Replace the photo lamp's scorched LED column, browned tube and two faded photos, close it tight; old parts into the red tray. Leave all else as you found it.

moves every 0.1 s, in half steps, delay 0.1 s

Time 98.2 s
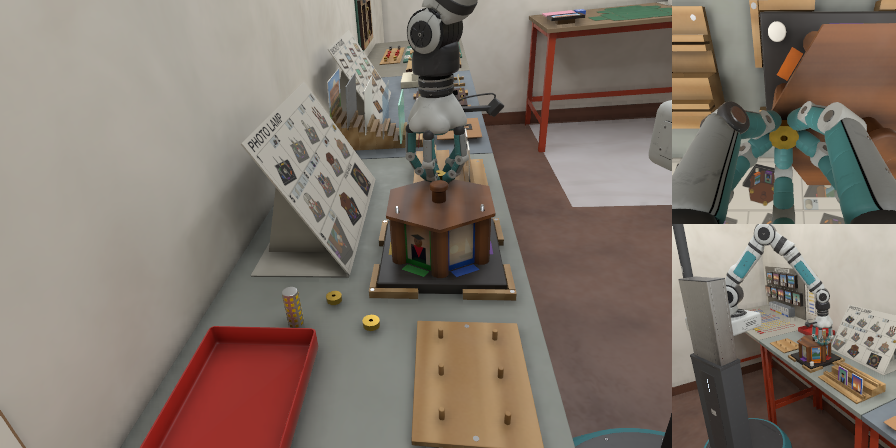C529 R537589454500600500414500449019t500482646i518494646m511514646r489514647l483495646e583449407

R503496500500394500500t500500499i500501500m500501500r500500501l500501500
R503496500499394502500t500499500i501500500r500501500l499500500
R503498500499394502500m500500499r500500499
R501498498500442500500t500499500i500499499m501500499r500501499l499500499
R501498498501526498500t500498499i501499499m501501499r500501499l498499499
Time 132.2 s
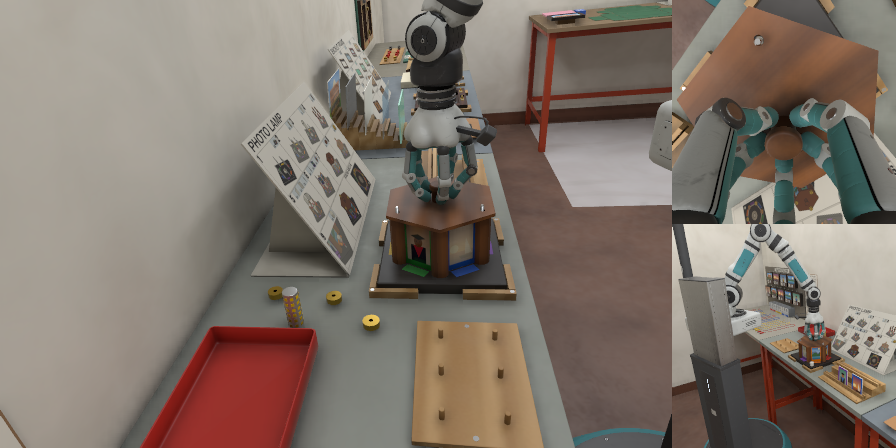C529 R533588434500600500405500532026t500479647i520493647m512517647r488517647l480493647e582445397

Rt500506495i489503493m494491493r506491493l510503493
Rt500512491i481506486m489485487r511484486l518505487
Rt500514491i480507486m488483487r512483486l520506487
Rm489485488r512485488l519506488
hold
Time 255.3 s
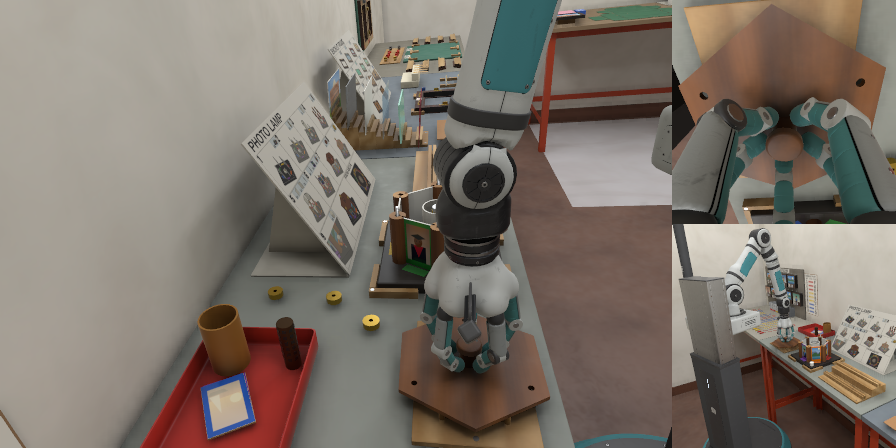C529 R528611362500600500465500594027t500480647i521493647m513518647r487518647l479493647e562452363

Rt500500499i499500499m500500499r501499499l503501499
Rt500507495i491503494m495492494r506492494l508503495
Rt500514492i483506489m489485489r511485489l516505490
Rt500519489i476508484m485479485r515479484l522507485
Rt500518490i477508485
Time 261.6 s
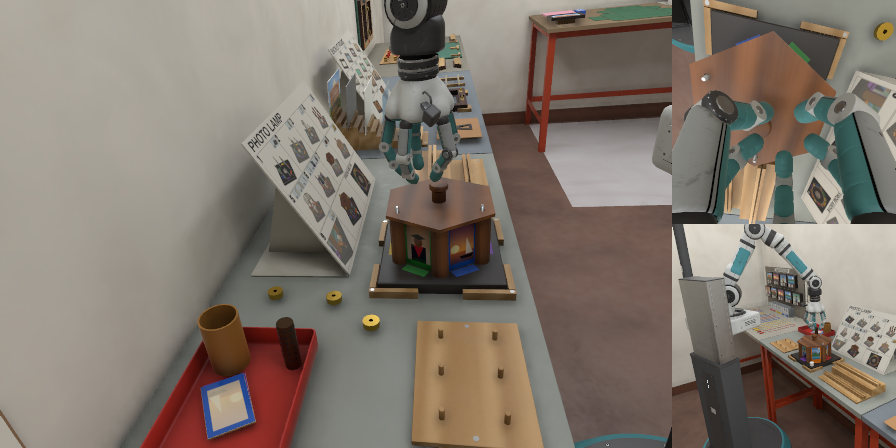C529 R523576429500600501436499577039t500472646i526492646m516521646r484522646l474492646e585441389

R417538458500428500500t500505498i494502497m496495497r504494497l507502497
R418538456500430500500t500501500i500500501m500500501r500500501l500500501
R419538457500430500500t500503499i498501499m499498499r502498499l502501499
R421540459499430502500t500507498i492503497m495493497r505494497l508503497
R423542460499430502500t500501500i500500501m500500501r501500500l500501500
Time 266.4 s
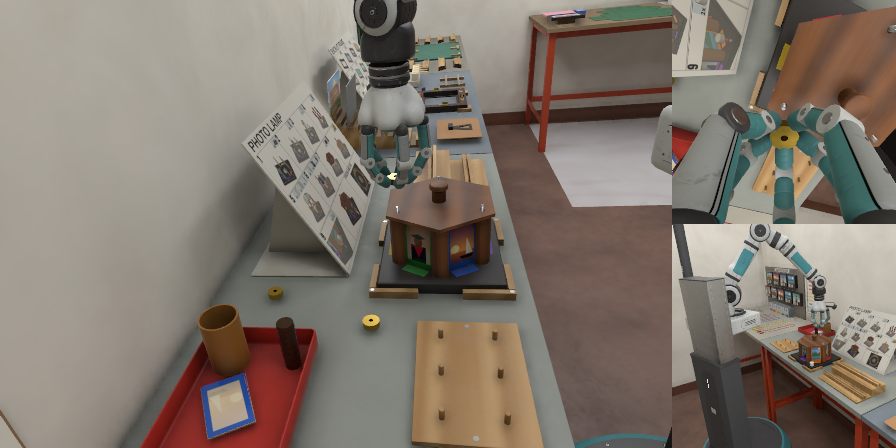C529 R514576428499600500573501431020t500482646i517495646m511515647r490514647l483494646e579444389

hold
hold
R500518500i482504489l516507490
R499538502498500499500
R500546500
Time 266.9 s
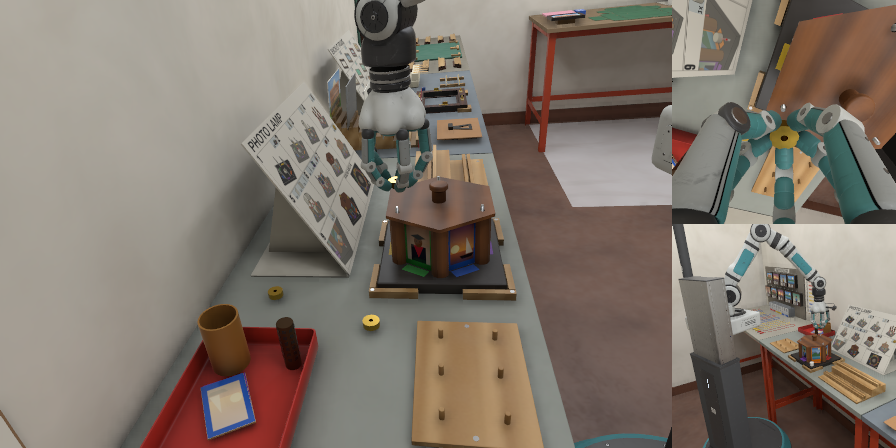C529 R515579427500600500573500431020t500482646i517495646m511515647r490514647l483494646e578445389

R502544501
R503534500
R503520500
R503508500
hold
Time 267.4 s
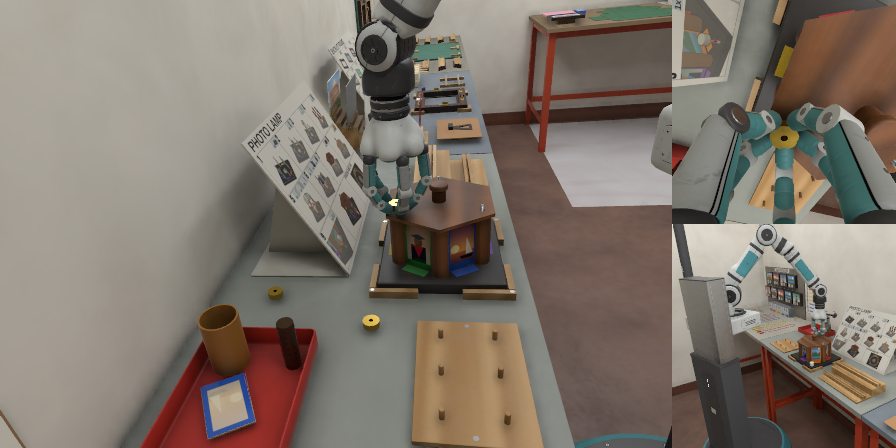C529 R514589428500600500573500431020t500482646i517495646m511515646r490514647l483494646e572450393

hold
R503500500501542498500
R503500500501588498500
R503500500500604500500
R503500500502606501500
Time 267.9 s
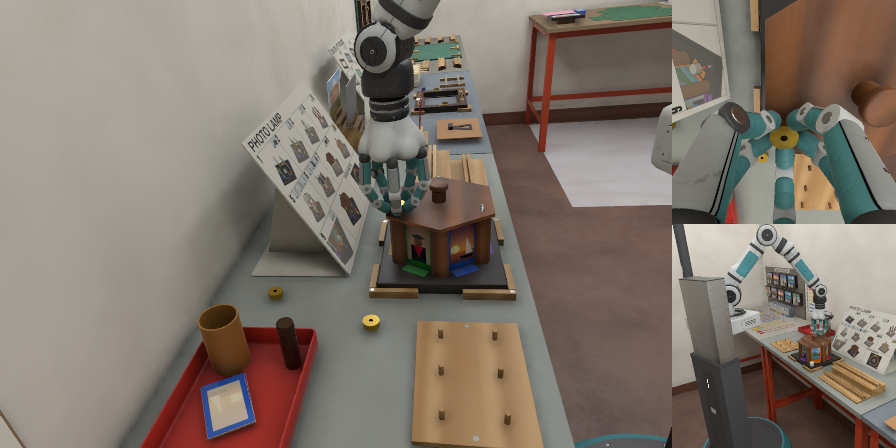C529 R514589428501600500539500408020t500482646i517494646m511515646r490514646l483494646e572450393

R503500500502606501500
R503500500500606500500
R503500500500606500500
R503500500500606500500
R504500498500606500500
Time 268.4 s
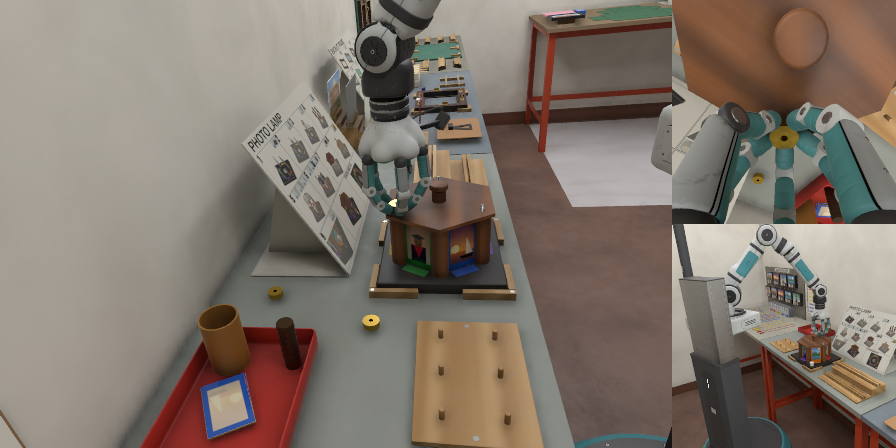C529 R514589428500600500444500417020t500482646i517494646m511515646r490514646l483494646e572450393

R504500498500606500500
R504500498500606500500
R504500498500606500500
R504500498500606500500
R504500498500606500500
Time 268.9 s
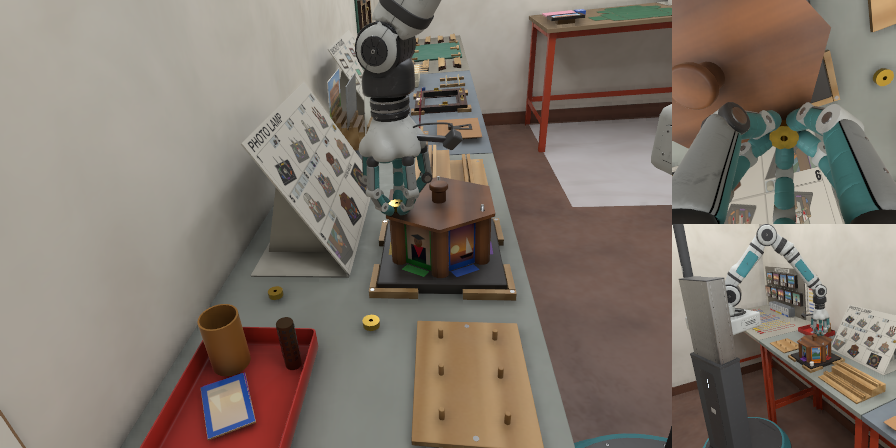C529 R514589428500600500400500502020t500482646i517494646m511515646r490514646l483494646e572450393

R504500498500606500500
R501500498500606500500t501513493i482506489r509484489l516506490
R501500498500606500500
R501498498500604500500
R503500500500604500500
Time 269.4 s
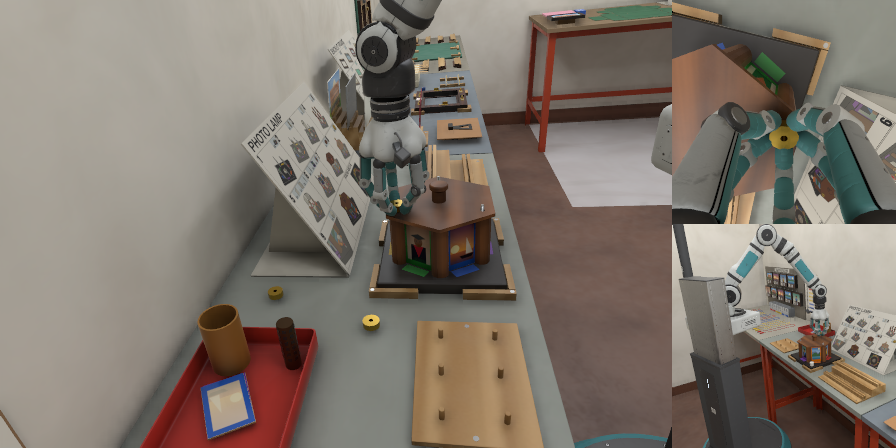C529 R514589428500600500447500585020t500482646i517495646m511515646r490514646l483494646e572450393

R503500500500606500500
R501498498500606500500
R501500498500606500500
R503500500500606500500
R503498500500606500500
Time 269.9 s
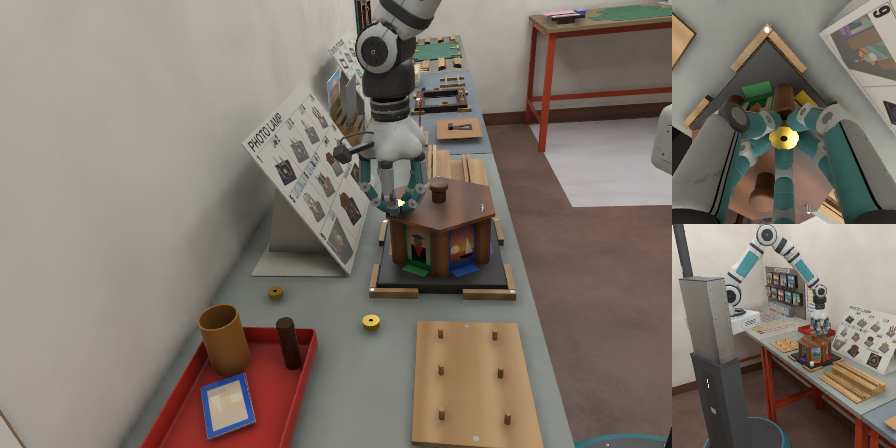C529 R514589428500600500542500591020t500482646i517495646m511515646r490514646l483494646e572450393

R501500498500606500500t501511494i485504491m490487491r509487491l514505492
R501500498500606500500t500505498i493502497m496494497r504494497l506502497
R503500500500606500500t500499500i501500500m500500501r499500500l499500500
R503500500500606500500m501500500
R501500498500604500500t500499500m500501500r499500500
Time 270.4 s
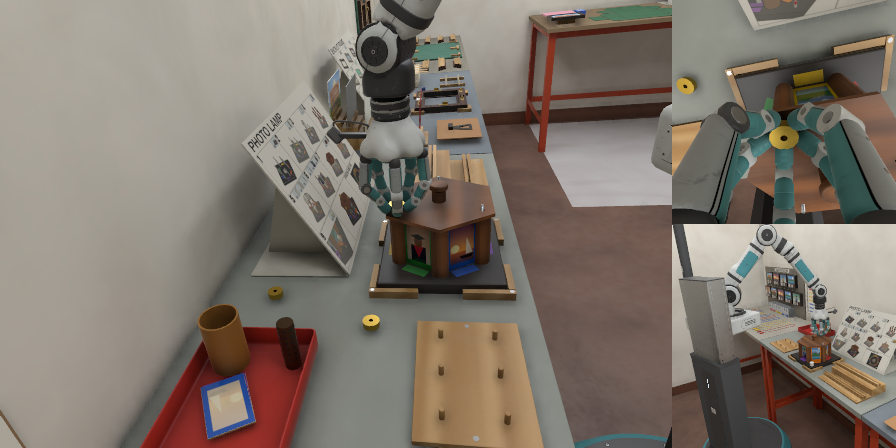C529 R514589428500600500599500514023t500480647i518494647m512516647r489515647l481494647e572450393

R501500498500550500500i500500499m500501499r499500499l500500499
R503498500500466500500t500498499i502500499m501502499r499502499l498499499
R503498500500412500500t500496499i504499499m502503499r497504499l496498500
R503498500500396500500i504498500r498503500l496499500
R503498500500394500500t500498500
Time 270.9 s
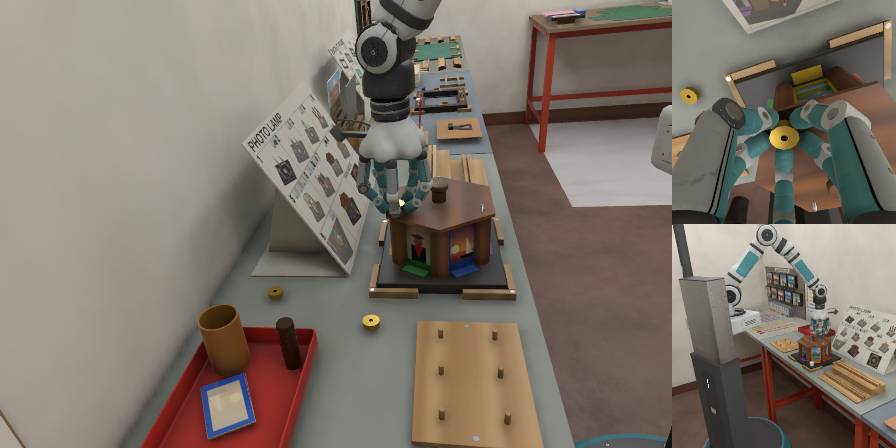C529 R514589428500600500598500522029t500477646i521494646m514518646r487518646l479493646e572450393

R503498500500394500500
R500498500499394502500r499501500
R500498500499394502500
R503498500500394500500
R503498500500394500500t500499501
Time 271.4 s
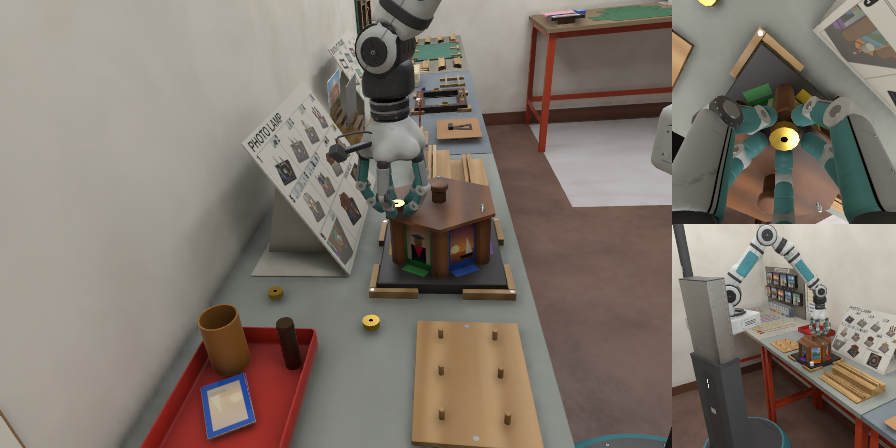C529 R514589428500600500534500594032t500476646i523492646m515520646r486519646l477492646e572450393

R503498500500396500500r500500501
R503498500500396500500
R503498500500394500500
R502498501500394500500
R502498501500394500500
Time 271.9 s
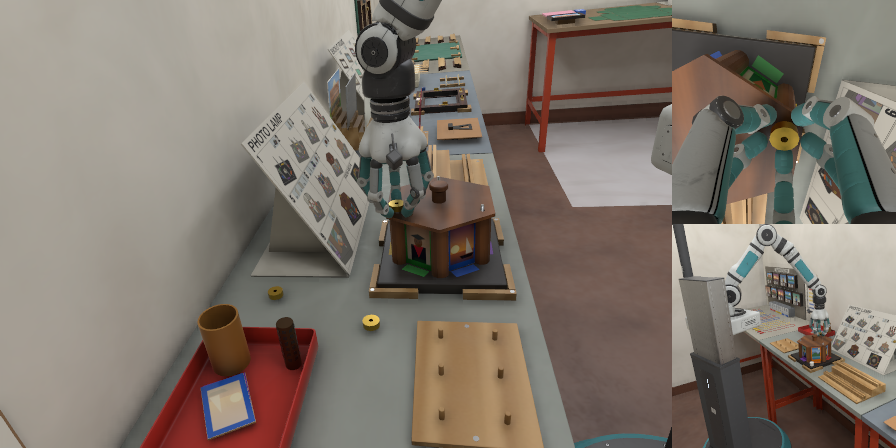C529 R514589428500600500440500580033t500475647i523492646m515520646r486520647l477492646e572450393

R503498500498394499500
R503498500498396499500
R503498500499396502500
R503498500499394502500
R501498498500394500500
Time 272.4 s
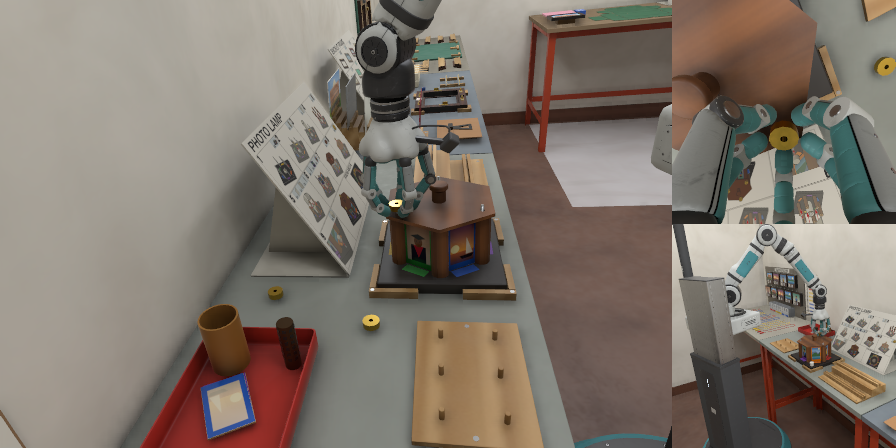C529 R514589428500600500400500494033t500475647i523492646m515520646r486520647l477492646e572450393

R501498498500394500500
R503498500500394500500
R502496501500396500500
R503498500500396500500
R503498500500394500500
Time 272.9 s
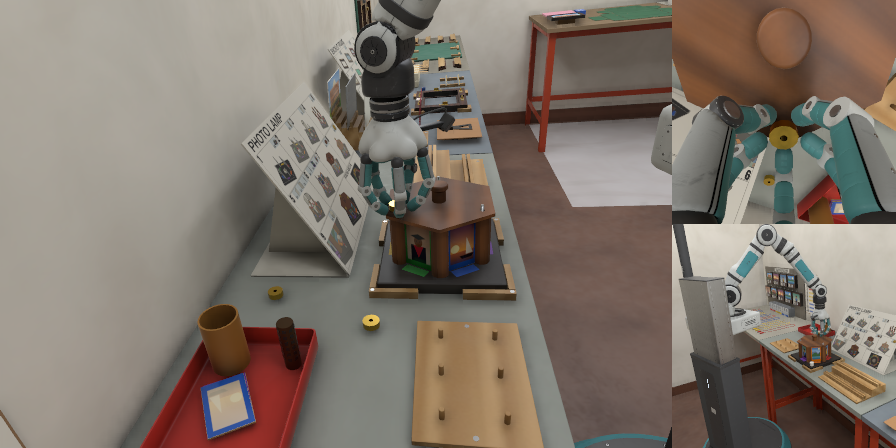C529 R514589428501600500451500413033t500475647i523492646m515520646r486520647l477492646e572450393

R503498500499394502500
R501498498499394502500
R503498500500394500500t500504500i498500501m499499501r502497500l501501501
R503498500500396500500t500506500i495502501m497496501r504495500l505502501
R502498501500408500500t500506499i492503500m495493500l508503500
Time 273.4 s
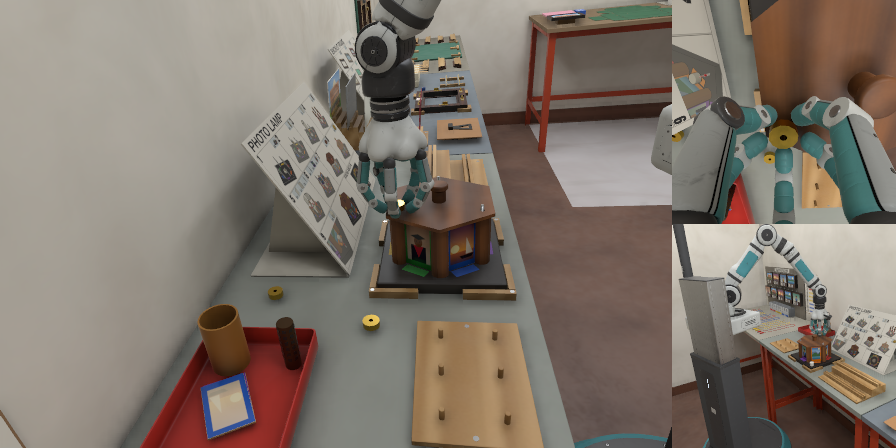C529 R514589428501600500547500412031t500477647i523492647m514520647r486519647l477492647e572450393

R502498501500448500500t500506500i494502500m496495500r504495500l506502500
R503498500500484500500t500506499i494502499m496495499r502497499l501501499
Rt500503498i494501497m497495497r504495497l506502497
Rt500508494i487503492m493489492r508489492l513505492
R501498498500514500500t500512492i482505488m489484488r513484488l520507488
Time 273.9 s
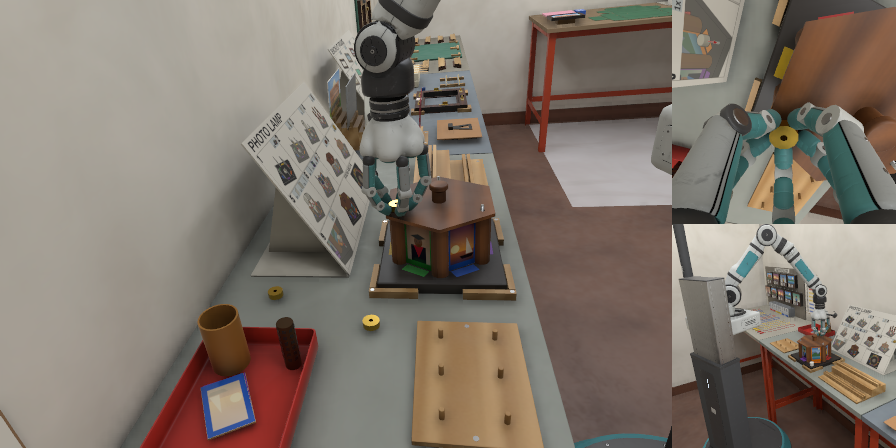C529 R514589428501600500573500431022t500481647i518495647m511515647r488515647l481493647e572450393

R501498498500552500500t500513493i482505489
R503496500502588501500
R503496500502604501500m488487490r511485490l518507490
R503496500500606500500
R503496500500606500500m487487490
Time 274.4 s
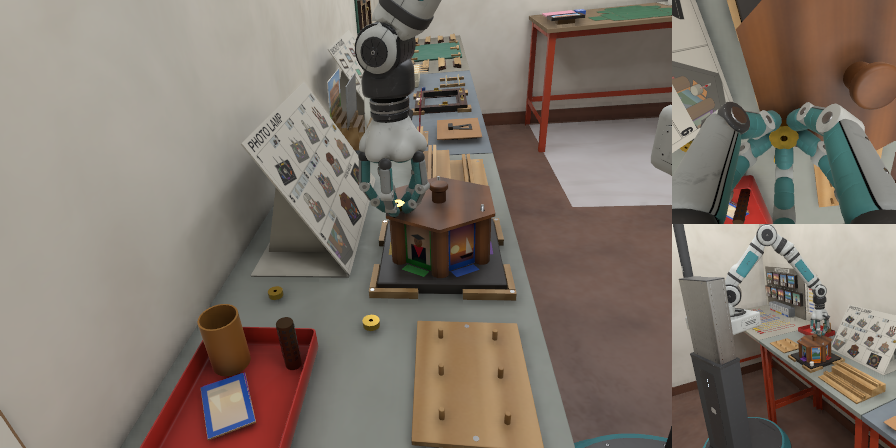C529 R514589428500600500515500401020t500482646i517494646m512514646r490514647l482494646e572450393

R503496500500606500500
R503496500500604500500
R503496500500604500500
R501496498500606500500
R501496498500606500500
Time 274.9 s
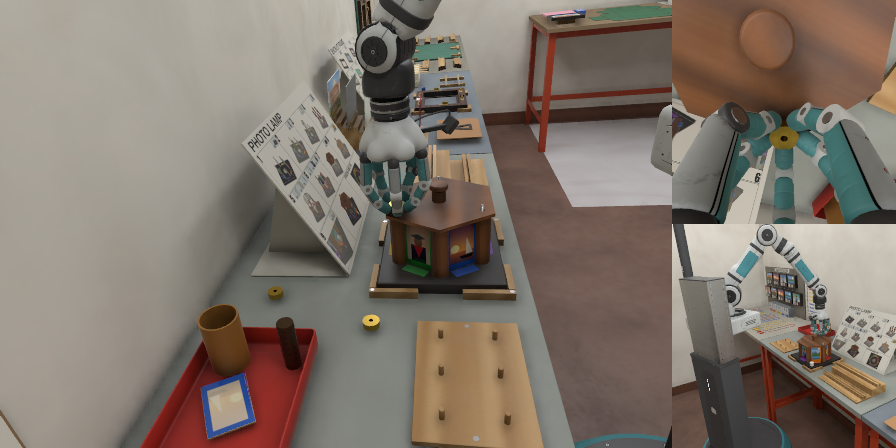C529 R514589428500600500426500433020t500482646i517495646m511514646r490514647l482494647e572450393

R503496500501606498500
R503496500501606498500
R501496498500606500500
R503496500502606501500r510484489l518506489
R503496500500606500500
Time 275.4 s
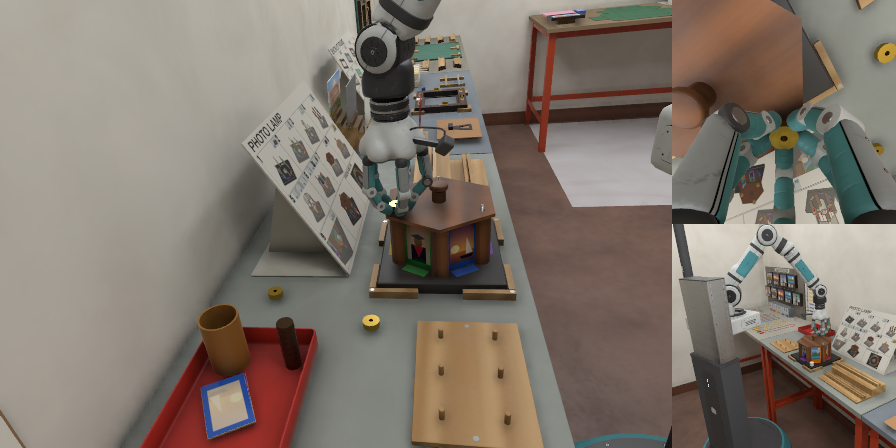C529 R514589428500600500403500526020t500482646i517495646m511514646r490514647l482494647e572450393

R501496498500604500500
R503496500500604500500
R503496500500606500500
R501496498500606500500
R501496498500606500500
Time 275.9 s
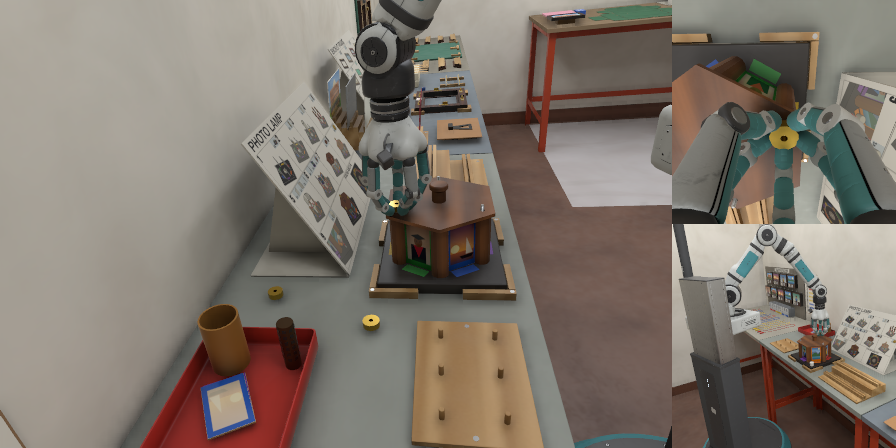C529 R514589428500600500469500595020t500482646i517495646m511514646r489514647l482494647e572450393

R503496500500606500500
R503496500500606500500m486487490
R501496498502606501500
R501496498502606501500
R503496500500606500500t500509495i486503492m490490492r509488492l514505492
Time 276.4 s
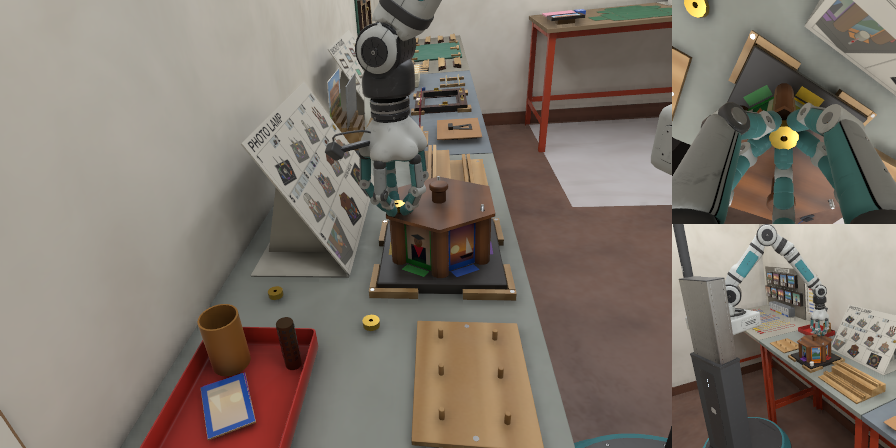C529 R514589428500600500563500578020t500482646i517495646m511515647r489514647l482494647e572450393

R503496500500606500500t500503499i495501498m496496498r503496498l505502498
R503496500500604500500t500499500i501500500m501500500r500501500l499500500
R501496498500604500500
R501498498500600500500t500499499m500501499r499500499
R503498500500534500500i501500499r499500499l500499499
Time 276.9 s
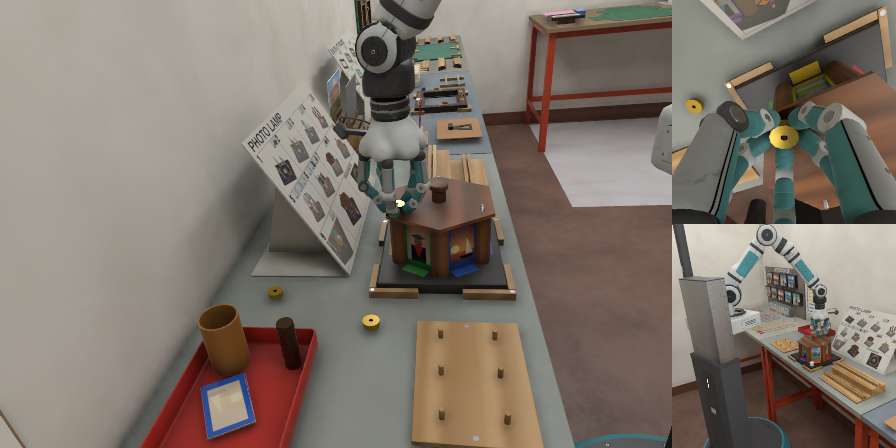C529 R514589428500600500600500491024t500480647i519494647m513515647r489516647l481494647e572450393

R503498500500452500500t500497499i503499499m500503499r498501499l497499499
R503498500500406500500t500496500i505499500m501504500r497503500l495498500
R503498500500394500500i503499500m502503500r498503500
R503498500500394500500r498503500l498499500
R501498498500396500500
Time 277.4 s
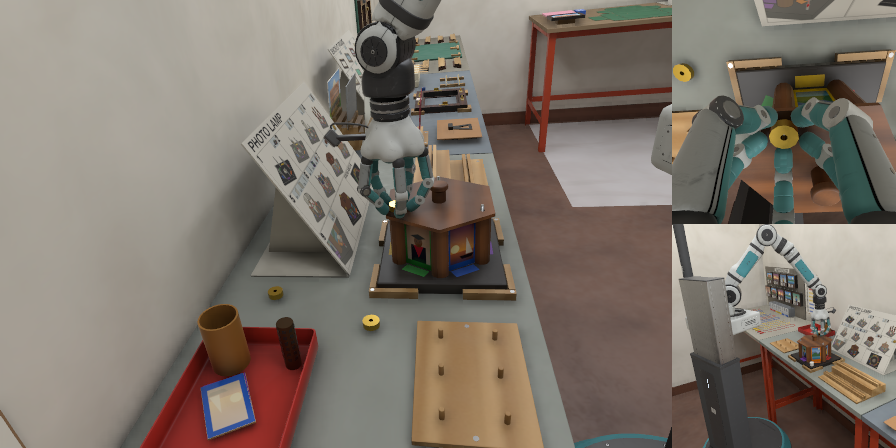C529 R514589428501600500589500545031t500476646i523493646m514519646r486518646l477492647e572450393

R501498498500396500500r500501500l500501500
R503498500499394502500
R503498500499394502500
R503498500500394500500
R503498500500394500500
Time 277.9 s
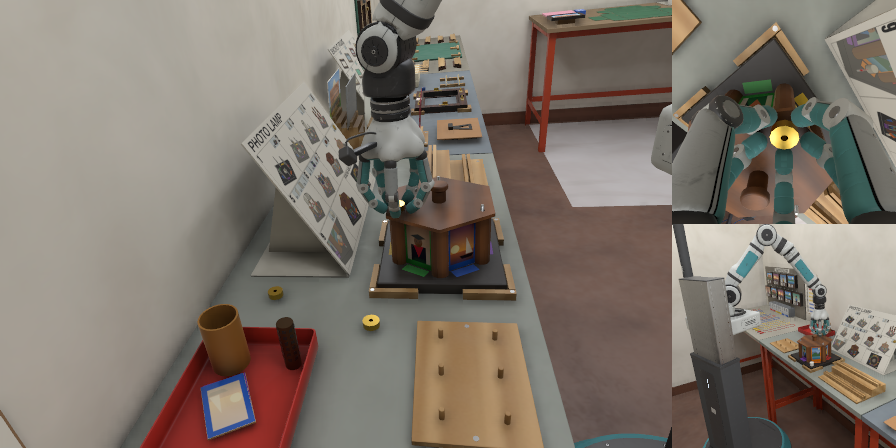C529 R514589428500600500511500599033t500476646i523493646m514519646r486520646l476492647e572450393

R503500500500394500500
R502498501500396500500
R503498500500396500500
R503498500500394500500
R503498500498394499500
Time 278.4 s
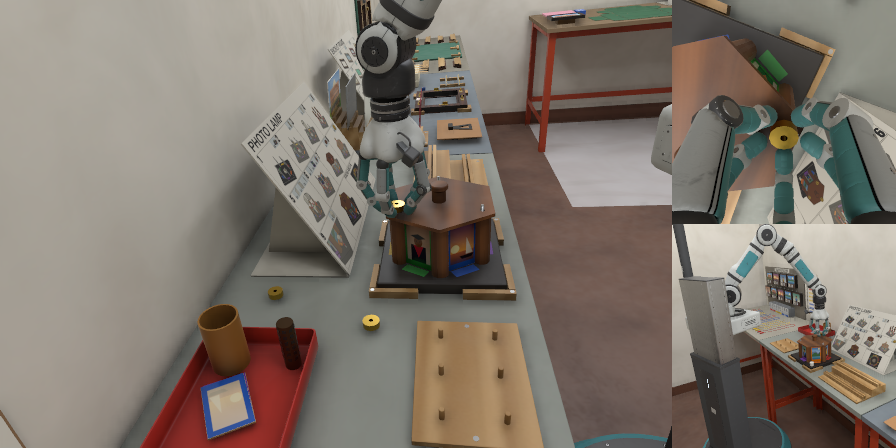C529 R514589428500600500423500564033t500476646i523493646m514519646r486520646l476493647e572450393

R502498501498394499500
R502498501500396500500
R501498498500396500500
R501498498500394500500
R503498500499394502500
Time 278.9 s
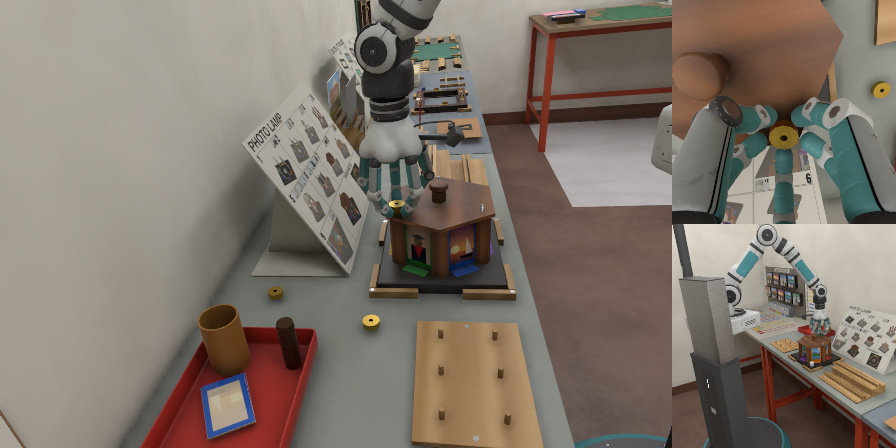C529 R514589428501600500405501470033t500476646i523493646m514519646r486520646l476493647e572450393

R503498500499394502500
R503498500500394500500
R503498500500394500500
R501498498500396500500
R503498500500396500500
